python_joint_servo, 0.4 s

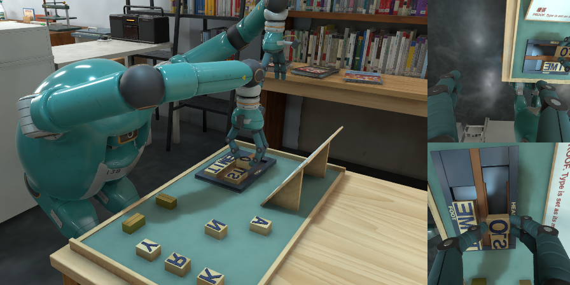R joints 147 28 -89 75 112 -86 77, 516 100 807, 1 0 -100, 100 0 1, 35, tips 0 -27 145, 12 25 146, -12 25 147. L joints 160 94 -89 98 -63 115 -48, 464 340 974, 0 0 -100, 0 -100 0, 126, tips 0 75 145, 12 -74 147, -12 -74 147. Torso joints 229. Base. Camera 953 -725 1242, -51 77 -39, 83 56 1
right.servo_j([2.560, 0.489, -1.553, 1.309, 1.948, -1.508, 1.335])
right.gripper.move(0.035)
right.move_thumb(0.000, -0.027, 0.145)
right.move_index(0.012, 0.025, 0.146)
right.move_middle(-0.012, 0.025, 0.147)
left.servo_j([2.799, 1.644, -1.545, 1.709, -1.102, 2.005, -0.842])
left.gripper.move(0.126)
left.move_thumb(0.000, 0.075, 0.145)
left.move_index(0.012, -0.074, 0.147)
left.move_middle(-0.012, -0.074, 0.147)
torso.move(0.229)
base.move(0.000, 0.000, 0.000)

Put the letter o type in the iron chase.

right.servo_j([2.536, 0.484, -1.563, 1.319, 1.931, -1.493, 1.343])
right.gripper.move(0.020)
right.move_thumb(0.000, -0.010, 0.140)
right.move_index(0.012, 0.013, 0.143)
right.move_middle(-0.012, 0.012, 0.143)
